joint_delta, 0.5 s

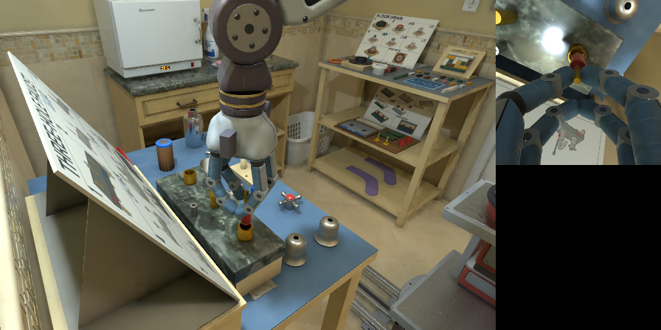R joints 26 33 87 0 60 -146, 829 -268 169, -1 0 -100, -50 86 1, 3, tips 18 -10 147, 18 9 147, -18 6 146, -18 -6 146. Torso joints 404. Base. Camera 1054 41 467, -52 -68 -52, -81 59 3

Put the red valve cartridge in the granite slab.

R501502502498494500497t500509496i500486494m500489495r500511495 B500500500
